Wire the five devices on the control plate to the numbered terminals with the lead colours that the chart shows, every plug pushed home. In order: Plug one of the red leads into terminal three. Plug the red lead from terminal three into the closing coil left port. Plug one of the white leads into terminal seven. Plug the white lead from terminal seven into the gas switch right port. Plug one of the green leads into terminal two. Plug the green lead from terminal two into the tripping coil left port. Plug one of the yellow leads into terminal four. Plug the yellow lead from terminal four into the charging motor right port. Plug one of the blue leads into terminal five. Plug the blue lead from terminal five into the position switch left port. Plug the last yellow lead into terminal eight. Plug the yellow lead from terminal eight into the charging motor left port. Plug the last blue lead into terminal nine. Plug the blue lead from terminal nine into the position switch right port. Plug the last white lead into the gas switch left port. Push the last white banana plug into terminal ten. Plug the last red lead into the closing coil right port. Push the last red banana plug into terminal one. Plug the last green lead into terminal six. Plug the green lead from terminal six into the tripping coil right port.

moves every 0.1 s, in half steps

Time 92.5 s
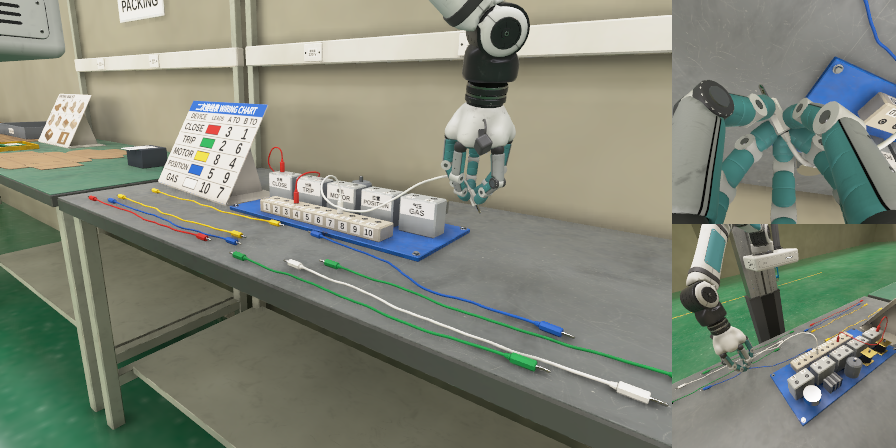C517 R559539433502596528463475590012t500475645i512496647m505507643r495507644l490495646e472425395

R481458568536514511500
R482464573535514513500
R484470574535514513500
R484474577538514512500
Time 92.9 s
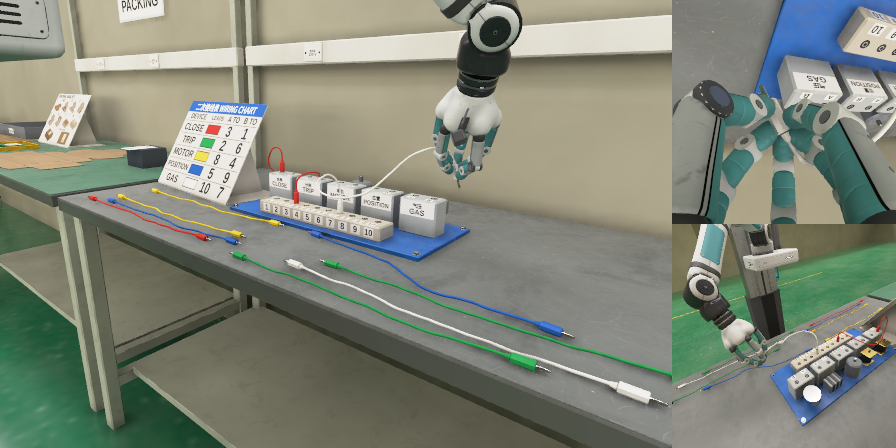C517 R555531449499586551476450583012t500475645i512496647m505507643r495506644l490495646e471424396

R486482578538514512500
R487490580536512511500
R490508579536512511500
R495524575536512511500
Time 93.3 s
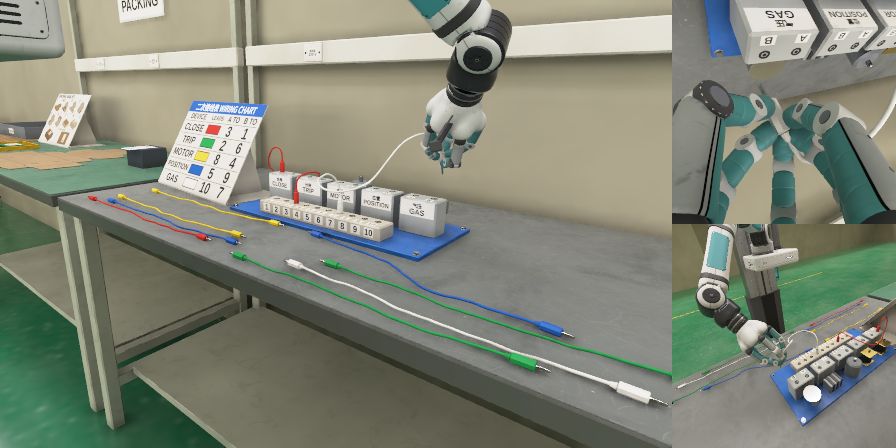C517 R554528467498570572489428569012t500475645i512496647m505507643r495506644l490495646e472429399

R498542555530512509500
R501552533521510505500
R500550514513506502500
R499540504
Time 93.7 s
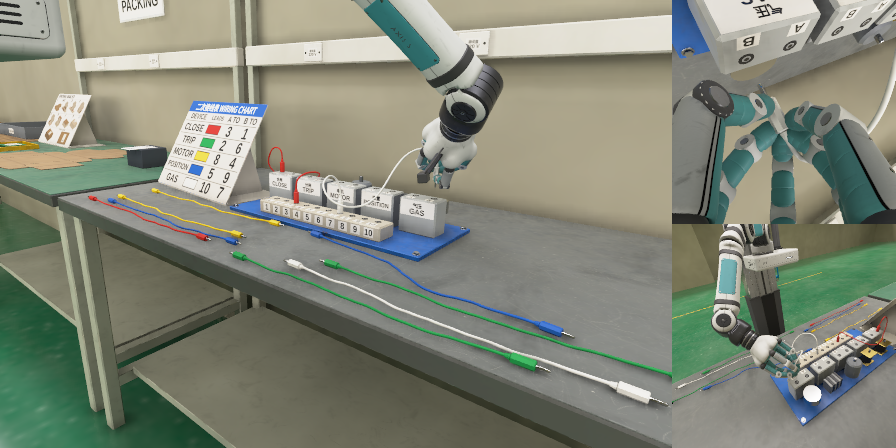C517 R554538476500557582497418557011t500474645i511499646m505505643r494506644l490496646e473444400

R497520500
hold
hold
hold
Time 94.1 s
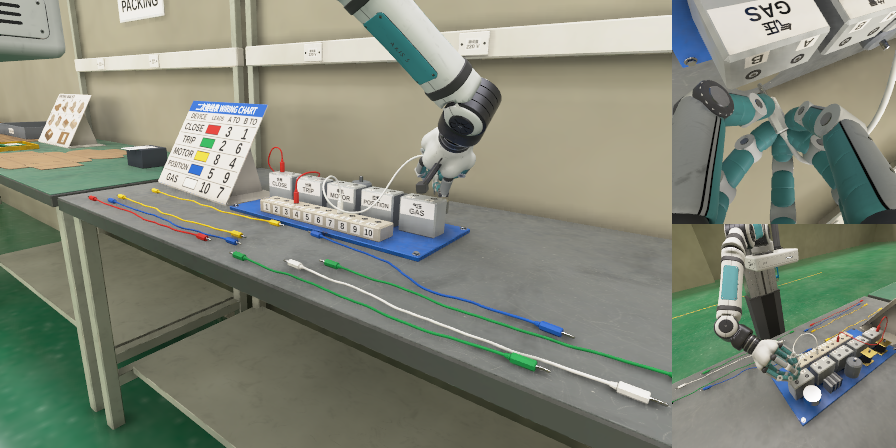C517 R554541476500556583497417556011t500474645i511499646m505505643r494506644l490496646e473447400

hold
R498504496505500496500
R497510493511498495500
R497512493
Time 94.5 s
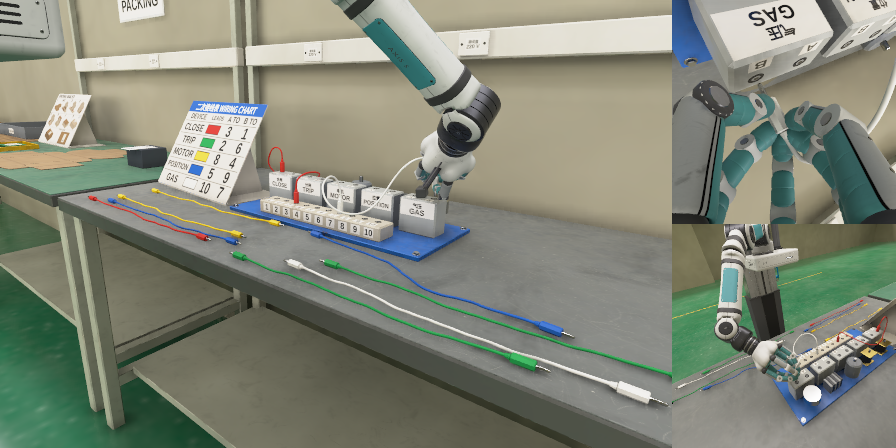C517 R554542475500553585495415553011t500474645i511499646m505505643r494506644l490496646e474449400

R498508496
R496508499
R497508500
R498506499
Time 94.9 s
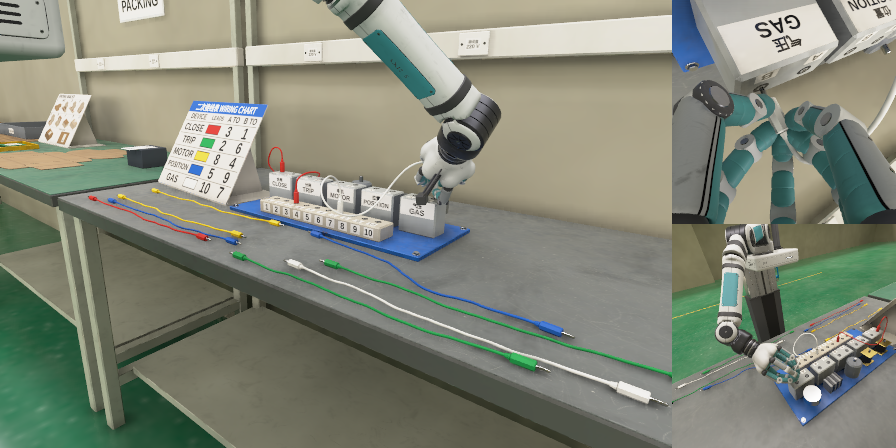C517 R554544475500552585495415552011t500474645i511499646m504505643r494506644l490496646e474452399

hold
hold
R497506498496500499500
R497510498490500500500
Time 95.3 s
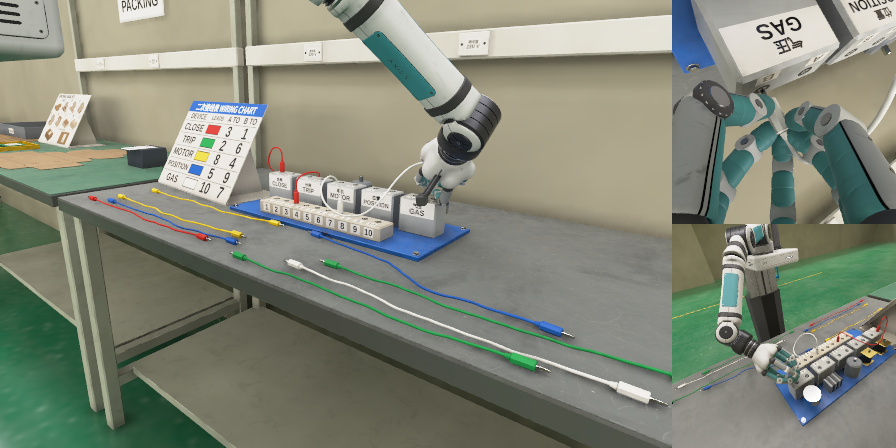C517 R554544475500553585495415553011t500475645i511499646m504505643r494506644l490496646e474453399

R497508498478500499500
R497502498466500500500
R495498497458500500500
R494498501458500500500t500514492i466509472l532512472
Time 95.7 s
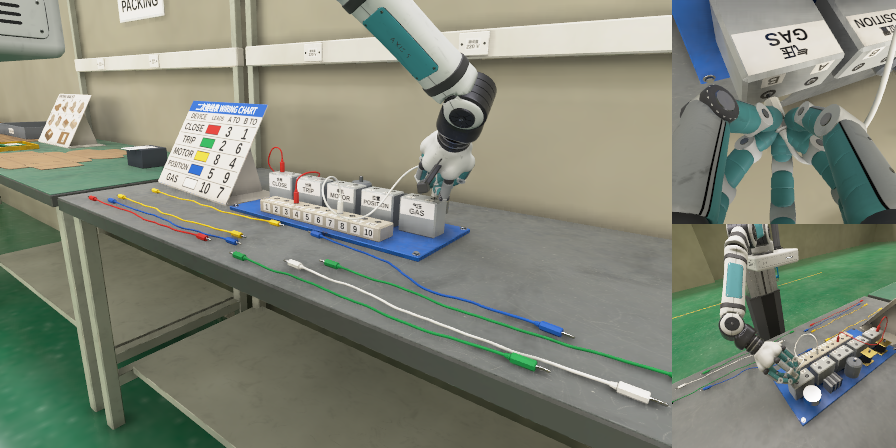C517 R554545475500569572495428569004t500485640i511499646m504505642r494505644l490495646e473446403

R497498500460500501500
R497500498463502500500
R495508497480502500500t500509495i466509472m484479479r520476475l533513472
R495518494500500500500
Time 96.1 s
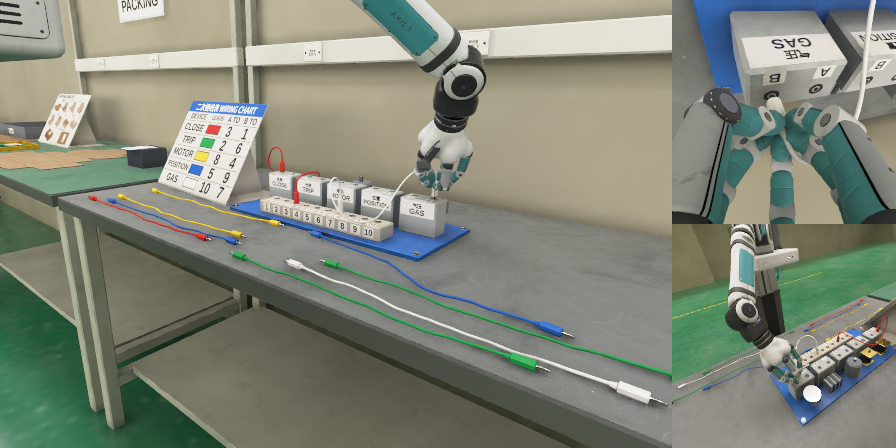C517 R554545476501584555495445583002t500487639i511499646m504505642r494505644l489495647e471443408

R496526492l534513471
R493530495504500501500i465508472m484478479r521475475
R493526495
Rr521475474
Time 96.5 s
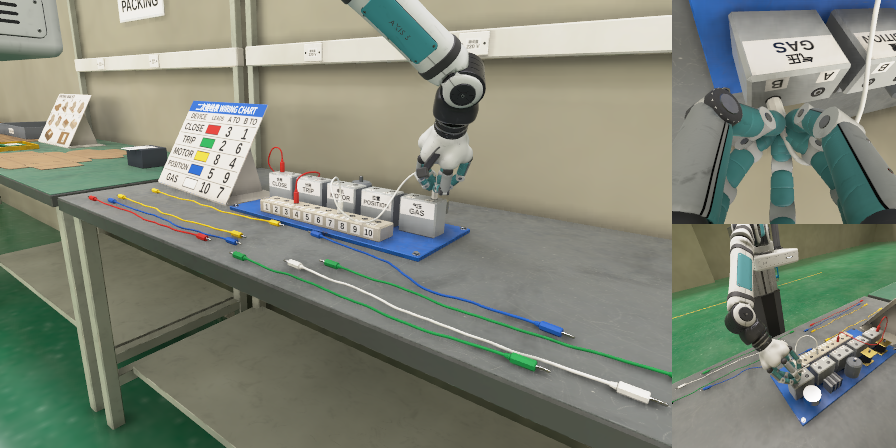C517 R554546476501581559495441581002t500488639i511500647m503505643r493506645l489496647e471445407

Rt500508495i465508471
Rr521474473
R495522497r521475474
R497512498t500505498i474505480m489485486r516482482l525509480
R498502499t500497504i493499493m500499498r504498495l507503493
R498498499t500492507i507494499m508510503r495510501l493499499
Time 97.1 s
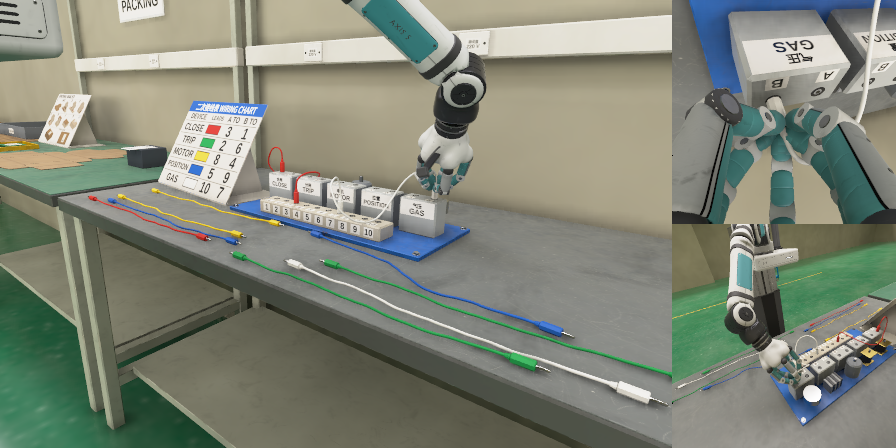C517 R554546476501581558495442581003t500487640i512500647m504505643r493506645l489495647e471445407

Rt500491507i509493500m509512504r494512502l490498500
R497496498t500492505i509493501m509513505
R497492498t500497502i506497501m507510503r497505501l495499501
R496486495t500500499i502500500m505508502r499501500
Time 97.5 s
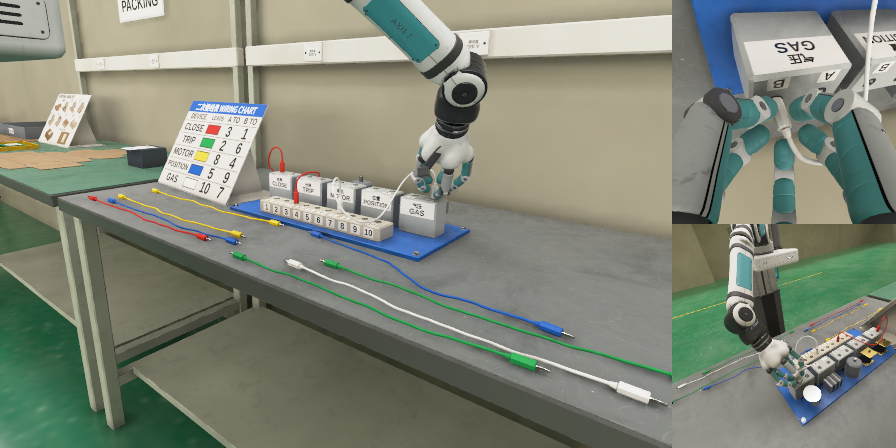C517 R554546475501581558495442581027t500478647i521493646m513517647r488517647l480494647e471444407

R497478490t500500499i501500500m504507501r499501500l499500500
R497466483t500496499i504499500m504508500r497504500l495498500
R497456480499502502500t500494500i505498500m504507500r496505500l494498500
R495456477497512508500r497504500
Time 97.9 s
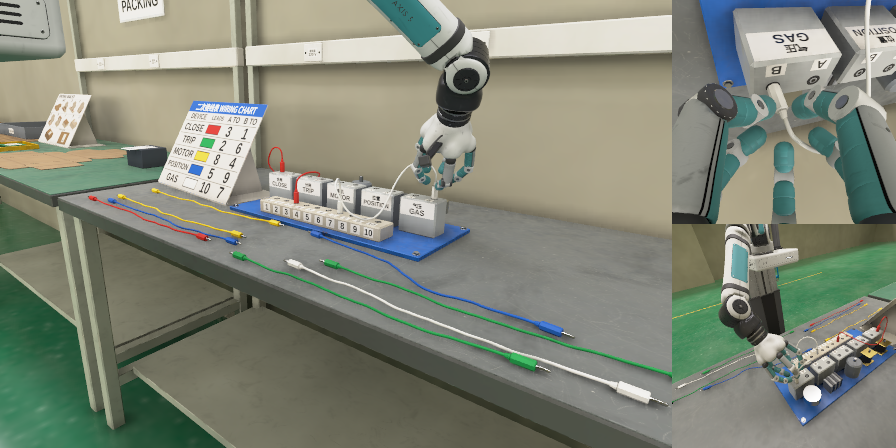C517 R554540472501582558496442581038t500475646i524492646m518525647r486520646l477492646e471437406

R492458477492524514500m501502500
R487462473492530519500m499498499
R483466473492532519500m497496499
R477470471492532519500m497495499
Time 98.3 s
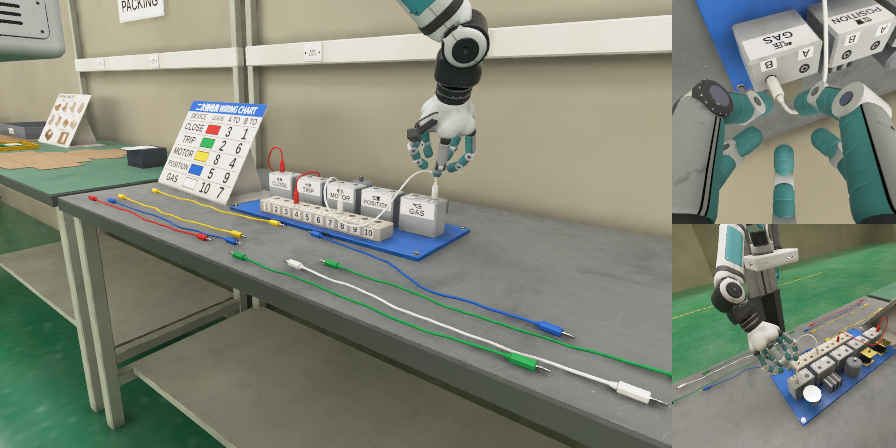C517 R552532467502585553520447583041t500473646i526491646m518525647r484522646l474492647e469425404

R474474471490530517500m498497500
R472478470490530517500m499498500
R470482469490530517500
R468484470492532519500
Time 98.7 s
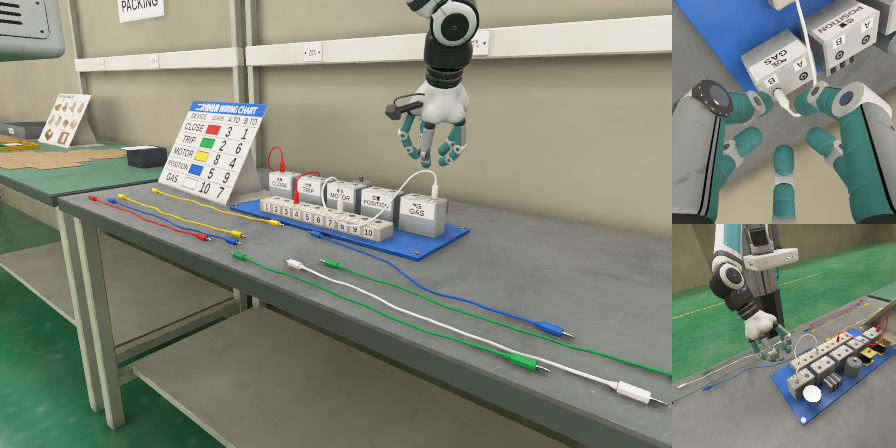C517 R547528460503588547545457578039t500473646i526491646m516522646r484522646l474492647e466414403

R465488470492532519500
R464492472490532517500
R464494472491532516500
R462496470491532516500
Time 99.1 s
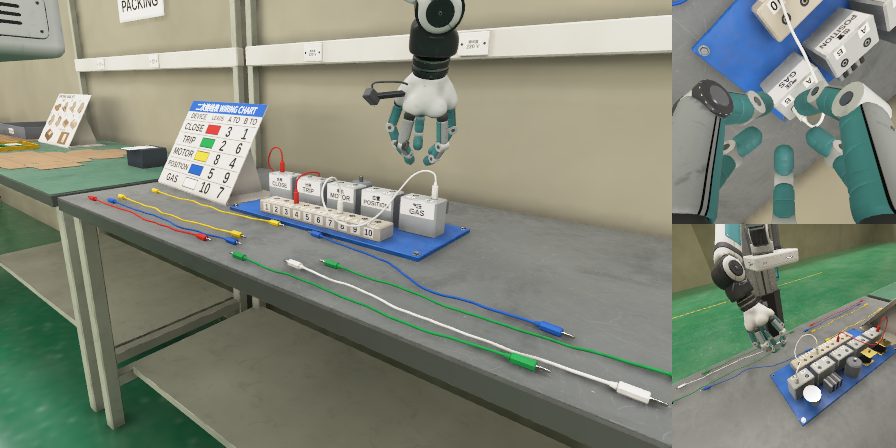C517 R539527454502591541568469567039t500473646i526491646m516522646r484522646l474492647e463406402

R462498470490532515500
R461502472490532515500
R460504474491532516500
R461506472490532515500
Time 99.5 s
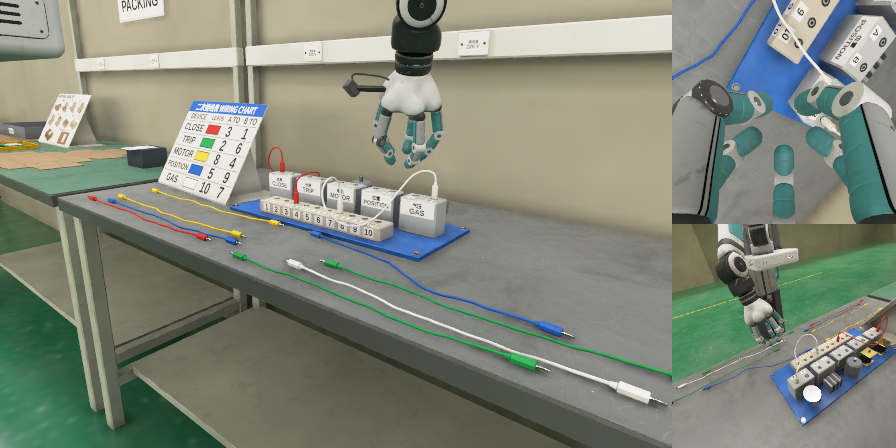C517 R531527448500594534585482549039t500473646i526491646m516522646r484522646l474492647e459400401

R461508472491532513500
R460512474491532513500
R461514475491534513500
R460516477489534512500
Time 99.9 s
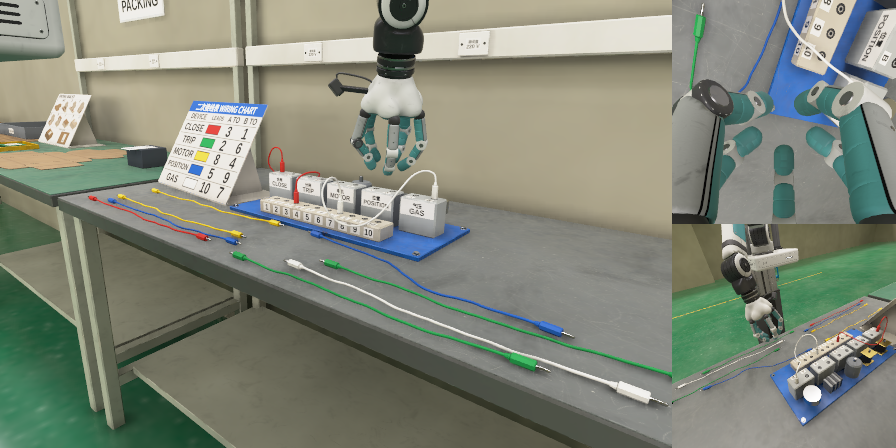C517 R523530442499596527596494528039t500473646i526491646m516522646r484522646l474492647e457397400

R460518477489534512500
R463520476489534512500
R463524476490534510500
R465528477490532510500
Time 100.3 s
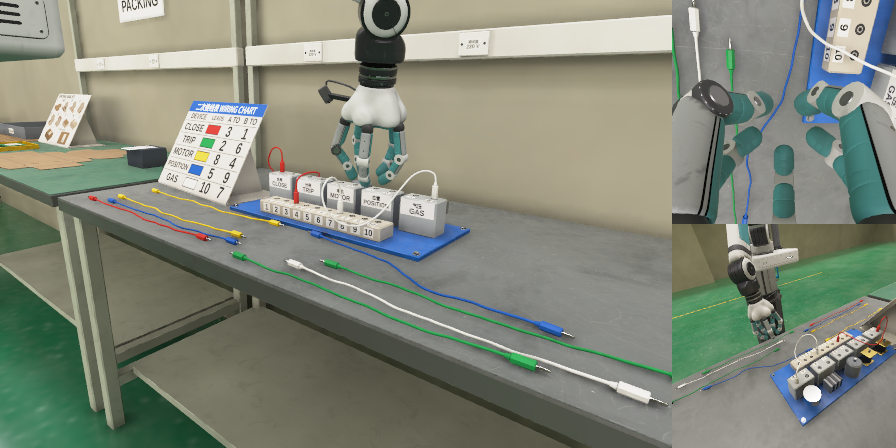C517 R515535437497598520600503502039t500473646i526491646m516522646r484522646l474492647e456395401

R465528480490534510500
R467532481489534509500
R470536481490534507500
R471542482490534507500
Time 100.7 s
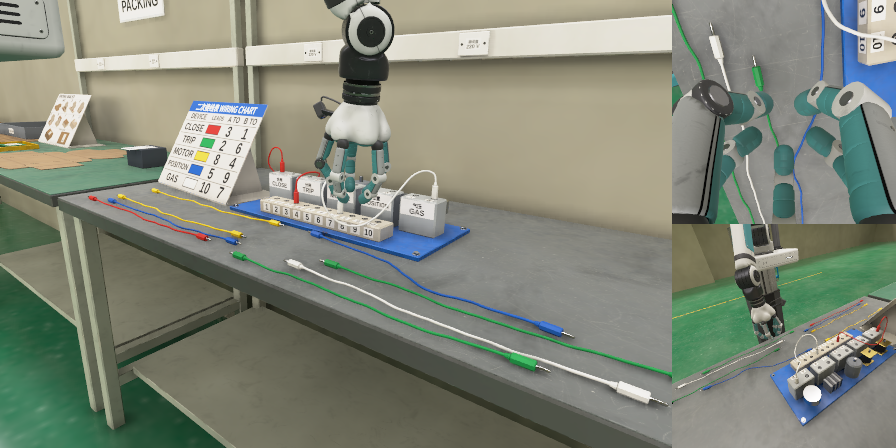C517 R509542433494599514597509477039t500473646i526491646m516522646r484522646l474492647e457397402

R474544484488534506500
R478546489489536505500
R481548492490536503500
R487550493492534501500
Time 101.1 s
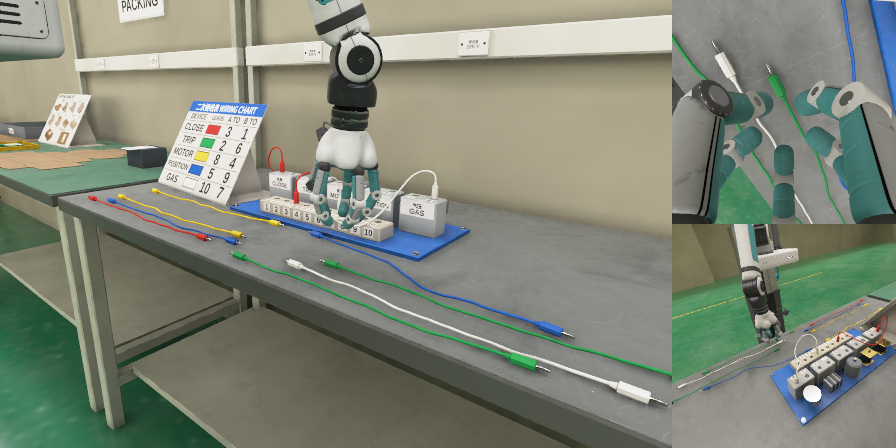C517 R504553430493599508587510451039t500473646i526491646m516522646r484522646l474492647e460403405

R493546495492530501500
R497528498494518501500
hold
hold
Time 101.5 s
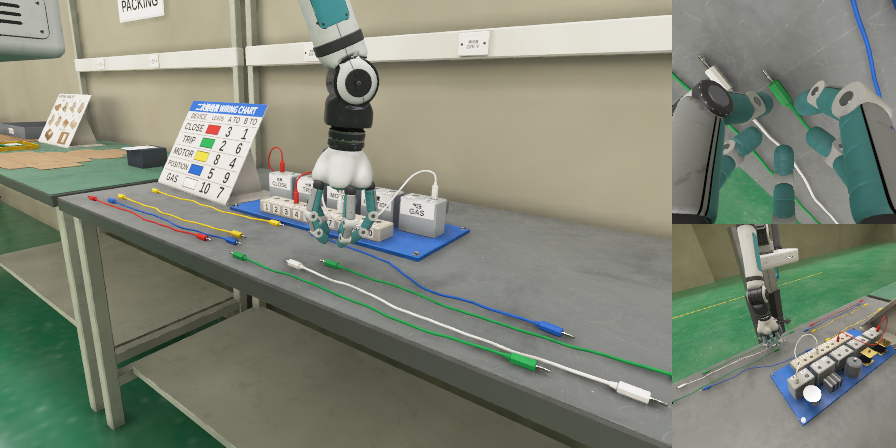C517 R503560429493600505579508439039t500473646i526491646m516522646r484522646l474492647e462408407

R498496499501500498500
hold
hold
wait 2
R500498497
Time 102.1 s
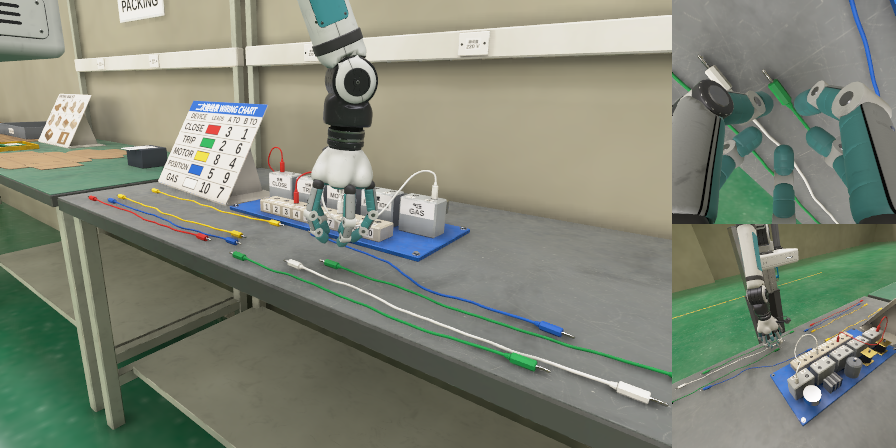C517 R503559429494600505579508439039t500473646i526491646m516522646r484522646l474492647e462408407

hold
hold
R498500499
hold
hold
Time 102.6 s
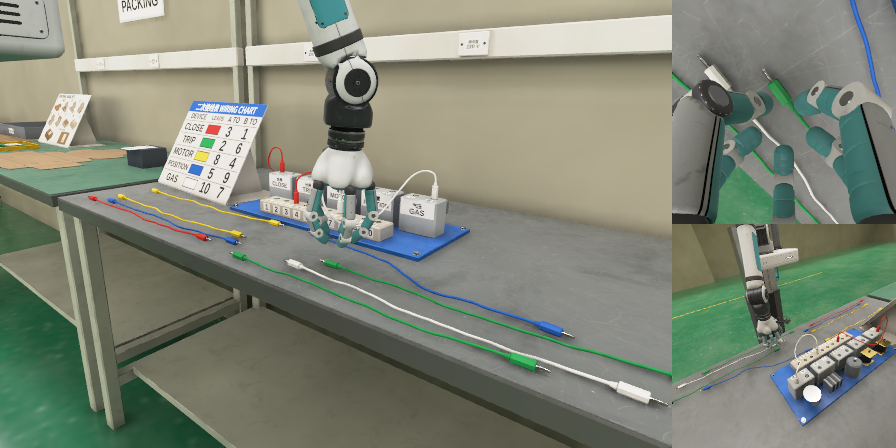C517 R503560429494600505579508439039t500473646i526491646m516522646r484522646l474492647e462408407

R495526504
R493554507499500502500
R492558504
R496544502
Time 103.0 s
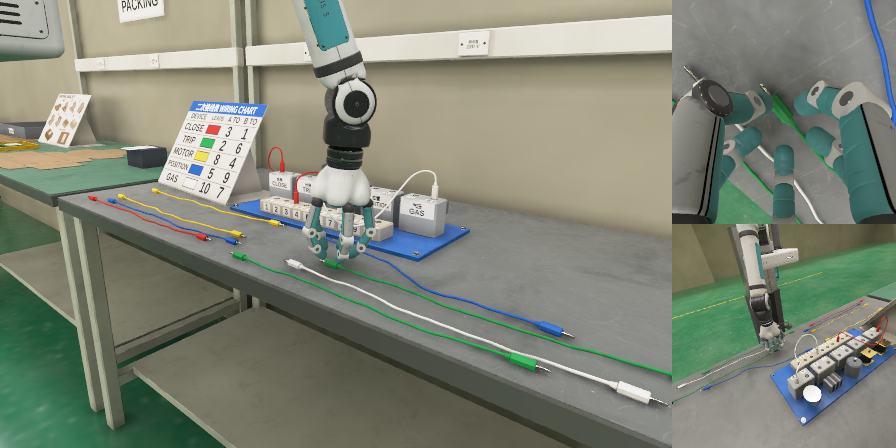C517 R503568430493600505578509439039t500473646i526491646m516522646r484522646l474492647e464415409

R497528498
R498516499t500501500i499501500m499499500r501499500l502500500
R498508499t500500501i496502500m497496500r503496500l505501500
R498508499t500500501
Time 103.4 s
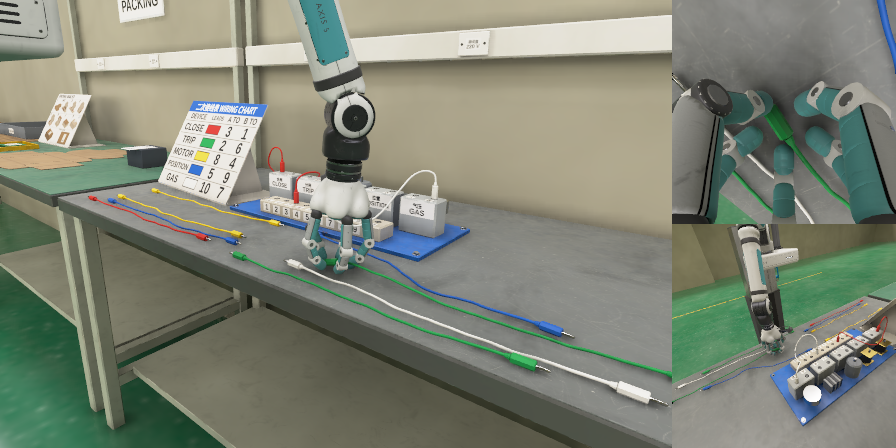C517 R502572430493600505579509439037t500472646i525492646m515521646r485521647l476492647e465419409

R500508497t500499500i496501500m497496500r503496500l505502500
R500510497t500499500i496501500m497496500r503496500l505502500
R500508497i496501500m497496500r503496500l505502500
Rt500499500i496501500m497496500r503496500l505502500
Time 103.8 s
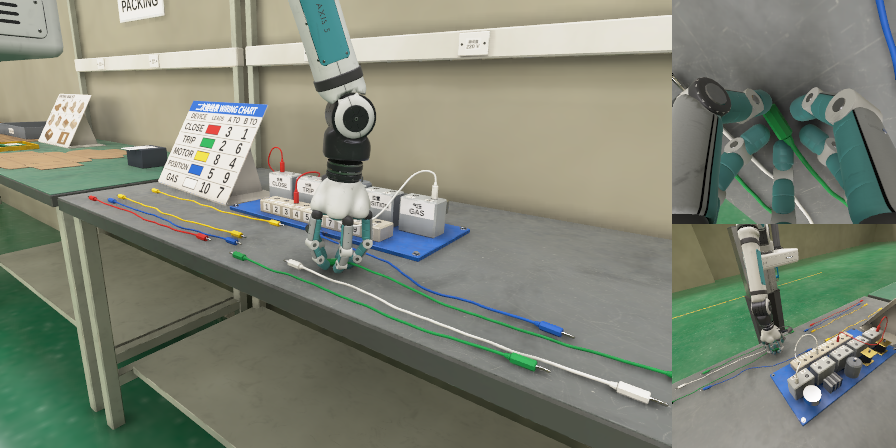C517 R503572430493600505579509439031t500471646i520493647m513517647r487516647l481494647e466419409

R497506498i495501500m497496500r504496500l505502500
Ri495502500m497496500r504496500l505502500
R496504499t500499501i495502500m497496500r504496500l506502500
Ri495502500m496496500r504496500l506502500
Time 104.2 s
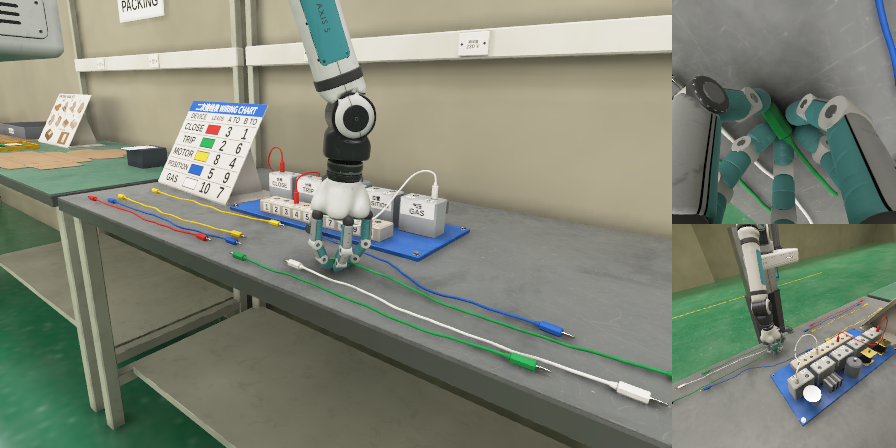C517 R503572430493600505579509439025t500469646i515495647m510513647r491512647l486496648e466419409

R496502499i495502500m496496500l501500499
R496500499i495502500m499499500r500499500
R496496499t500507497i492503495m494493495r506492495l511503494
R496490499t500517492i480506485m487482485r514481485l525508485
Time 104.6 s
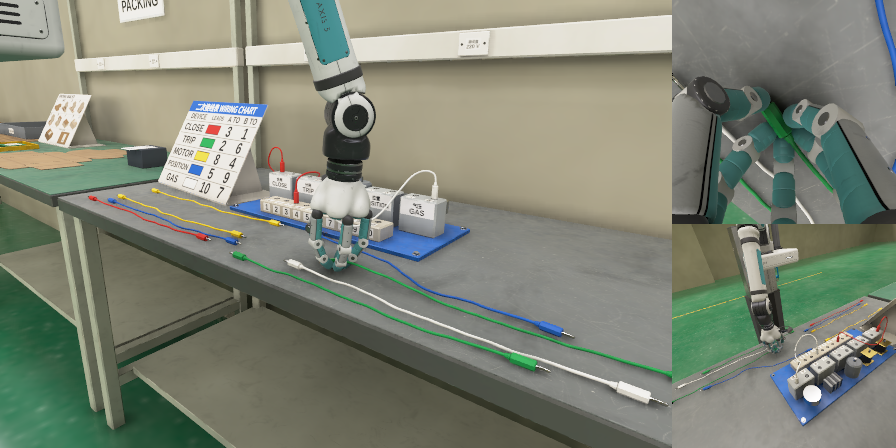C517 R503572430493600505579508439023t500469647i512496648m508511647r492511648l487496647e465418409

R498474499t500524488i471509476m482474476r519474475l533511475
R498460499t500519491i476508482m485479482r515478481l528509480
R498450499t500513494r514481483
R498446499m485482484
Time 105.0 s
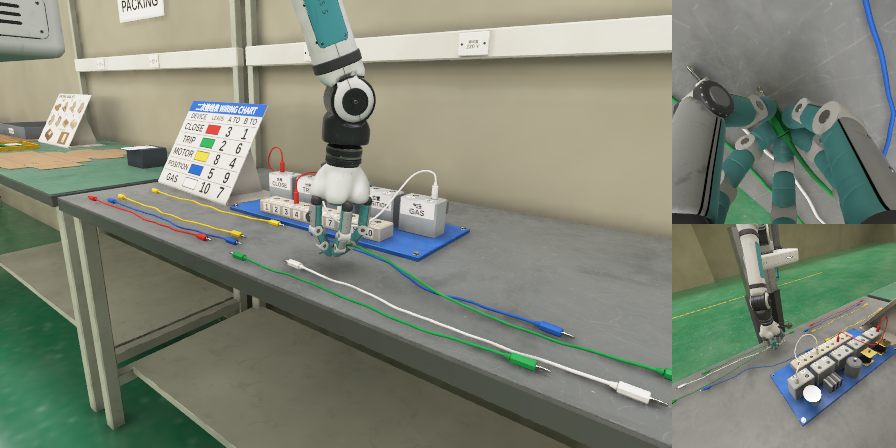C517 R502565430493600505579508439013t500476644i511495646m507508645r494508645l489496647e463412408

R498464499
R498486499
hold
hold
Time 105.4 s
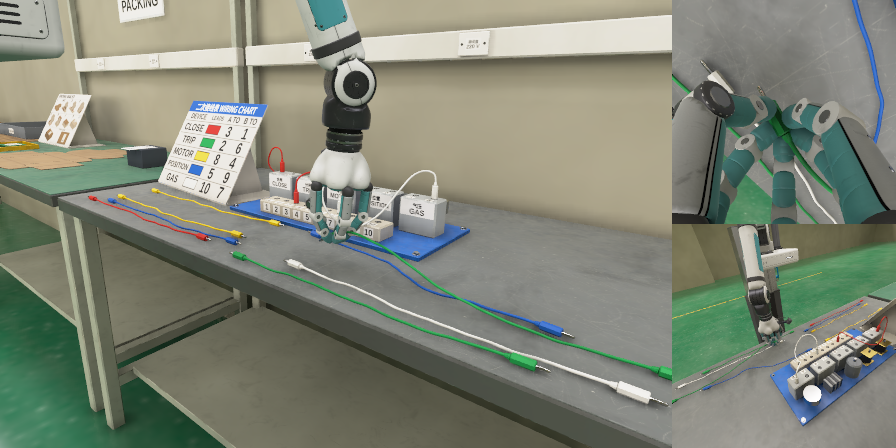C517 R503560430493600505579509439014t500476644i511495646m507508645r494508645l489496647e462409408

hold
R486478500496498499500
R469456502493494500500
R444450509484488501500
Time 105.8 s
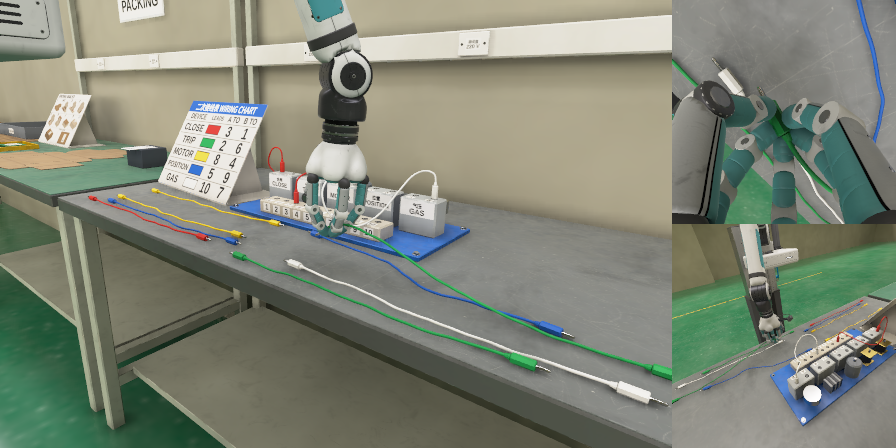C517 R500556431493600502580507440014t500476645i511495646m507508645r494508645l489496647e459404408

R425458513478482504500
R416466521473478503500t500514493i475509481m484480482r515479482l528510479
R417474527471474499500t500517491i472510478m483478479r517477479l531511476
R421480535473472496500t500519489i469511474m481476476r518475475l534512472
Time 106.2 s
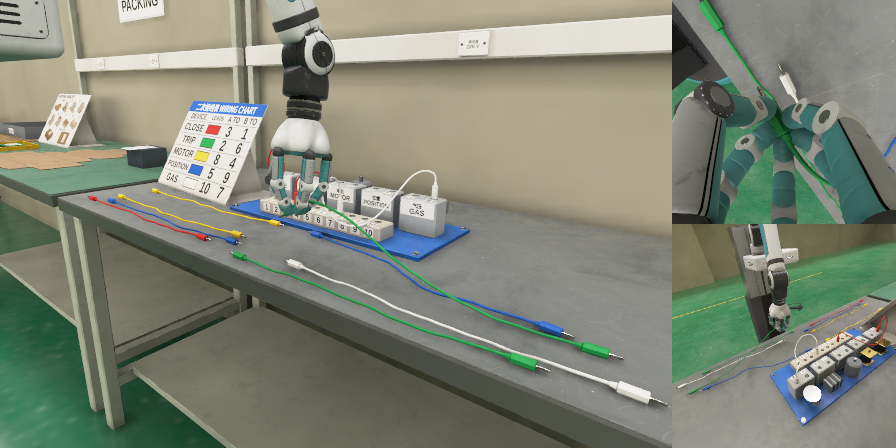C517 R483549434494598482588497453013t500476645i511495646m507508645r494508645l489496647e448397418

R431484542477470491500
R441484549479470488500
R448486556483470486500m481476476
R457486563486470482500
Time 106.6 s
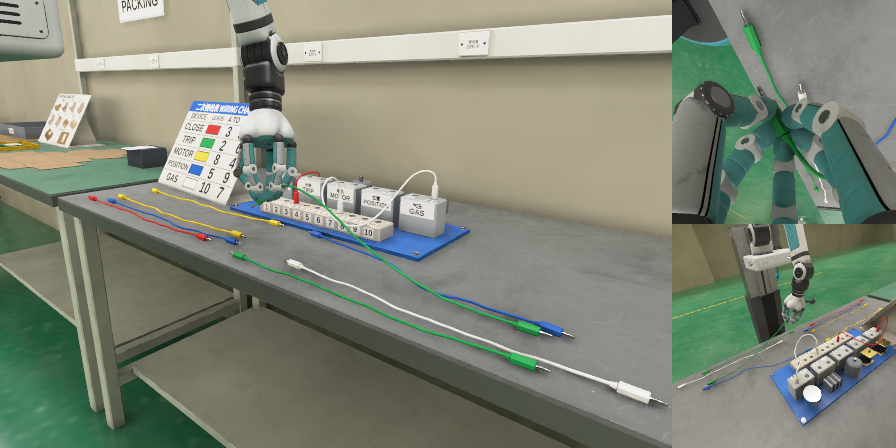C517 R470545445508594468596484475013t500476645i511495646m507507645r494508645l490496647e435395430

R467488567488472479500
R476488571492474477500
R481488575494474474500
R487488577499474470500
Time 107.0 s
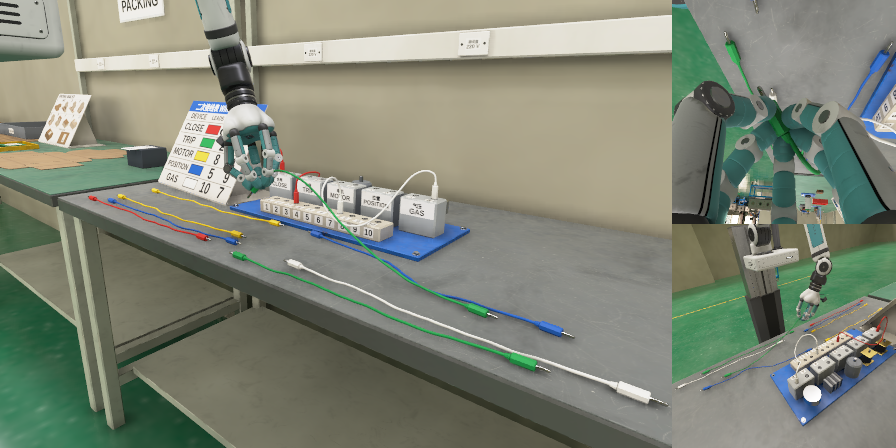C517 R465543460531588465594466497013t500476645i511495646m507507645r494508645l490496647e423397440

R490490576502476470500
R495490580505478469500
R499492580508480469500
R503494581513482468500t500520488i468512472m480475474r519474474l535513470
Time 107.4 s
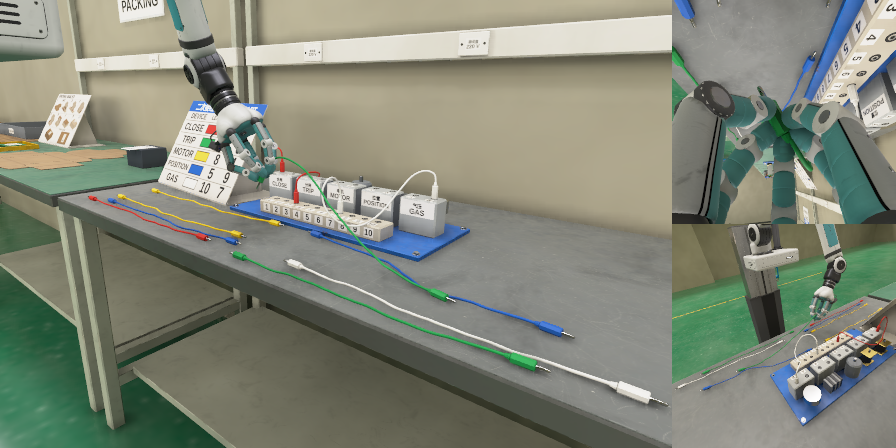C517 R464541478556579474583445510013t500476645i511495646m507507645r494508645l490496647e413402448

R506496581516482467500
R508498582518484468500
R509504580519484470500
R514514576521486471500
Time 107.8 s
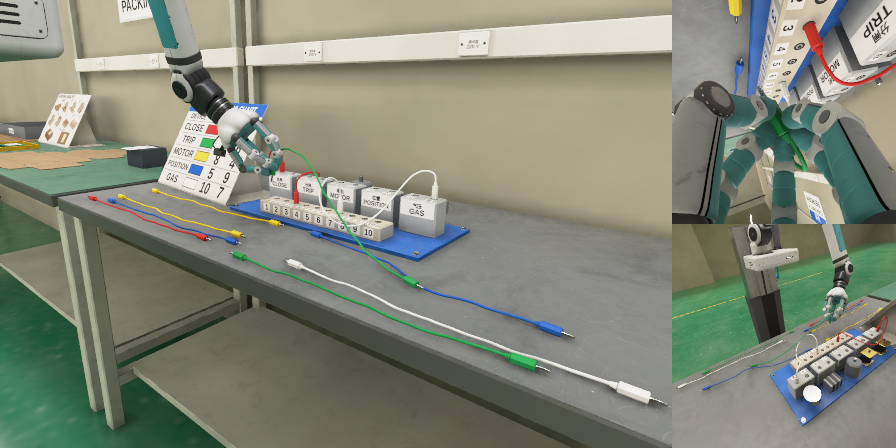C517 R467540497575566491566426511013t500476645i511495646m507507645r495508645l490496647e408410454

R516524570523486475500
R515536555520488480500
R512546535512492487500
R508546516505496493500
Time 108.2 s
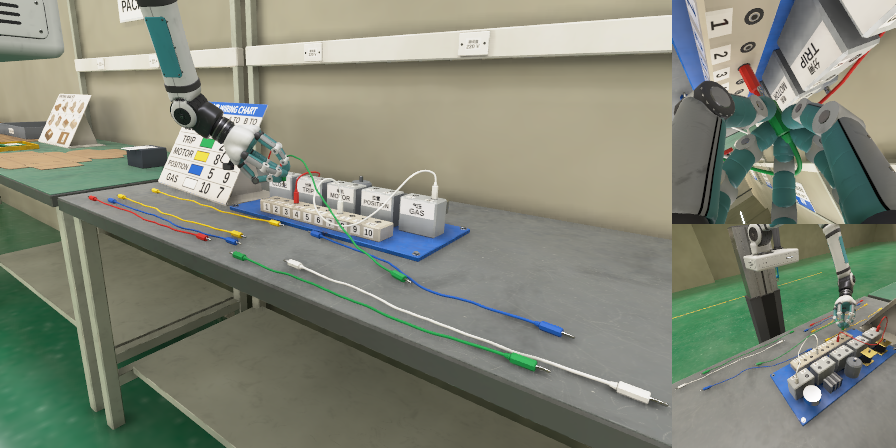C517 R470548511584554504554416506013t500476645i511495646m507507645r495508645l490496647e406424459

R506536502
R502520497
hold
R500498497500498500500
